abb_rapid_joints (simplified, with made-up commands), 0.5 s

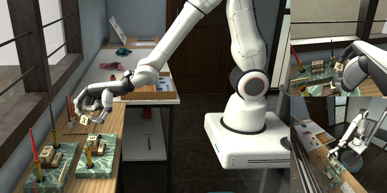R joints 5 10 134 -13 -29 64, 662 38 134, 43 45 -78, 86 -48 20, 12, tips 24 43 154, 26 88 156, 9 64 89, -14 61 80, -31 59 72. Torso joints 478. Base. Camera 458 903 592, -2 -92 -39, -100 2 -1
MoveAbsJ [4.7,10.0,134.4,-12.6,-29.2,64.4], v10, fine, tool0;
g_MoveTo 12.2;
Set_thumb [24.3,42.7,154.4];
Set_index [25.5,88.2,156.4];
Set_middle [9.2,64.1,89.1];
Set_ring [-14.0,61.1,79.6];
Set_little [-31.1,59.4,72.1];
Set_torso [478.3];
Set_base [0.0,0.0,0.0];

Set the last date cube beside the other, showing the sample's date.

MoveAbsJ [4.0,11.3,128.2,-59.6,-21.8,93.0], v400, fine, tool0;
g_MoveTo 0.0;
Set_thumb [25.3,52.4,151.1];
Set_index [26.9,78.6,152.6];
Set_middle [9.3,64.1,89.0];
Set_ring [-14.2,61.5,79.4];
Set_little [-30.6,59.3,72.1];
